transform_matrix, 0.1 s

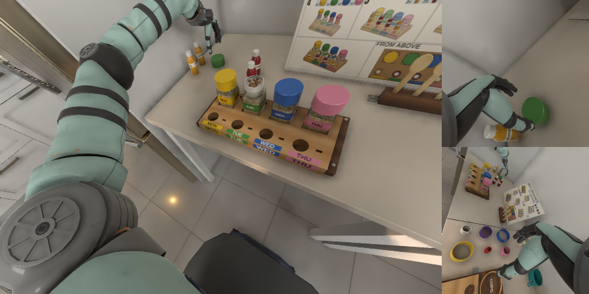R 505 -503 1091, 0 0 -100, 68 74 0, 64, tips 12 1 105, 18 78 105, 4 78 105. L 755 446 877, 0 0 -100, -99 -13 0, 64, tips 13 -1 104, 17 -78 105, 3 -78 105. Base. Head 33 40. Camera 253 46 1150, 35 42 -84, 51 -84 -20
right matrix: -0.737 0.675 0.003 0.505 0.675 0.737 0.001 -0.503 -0.002 0.003 -1.000 1.091; gripper: 0.064; thumb: 0.012 0.001 0.105; index: 0.018 0.078 0.105; middle: 0.004 0.078 0.105
left matrix: 0.134 -0.991 0.001 0.755 -0.991 -0.134 -0.003 0.446 0.003 0.000 -1.000 0.877; gripper: 0.064; thumb: 0.013 -0.001 0.104; index: 0.017 -0.078 0.105; middle: 0.003 -0.078 0.105
base: 0.000 0.000 0.000
head: 0.578 0.702

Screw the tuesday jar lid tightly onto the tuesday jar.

right matrix: -0.738 0.675 0.002 0.505 0.675 0.738 0.001 -0.503 -0.001 0.002 -1.000 1.091
left matrix: 0.132 -0.991 0.000 0.755 -0.991 -0.132 -0.005 0.446 0.005 0.000 -1.000 0.874; gripper: 0.065; thumb: 0.013 0.000 0.104
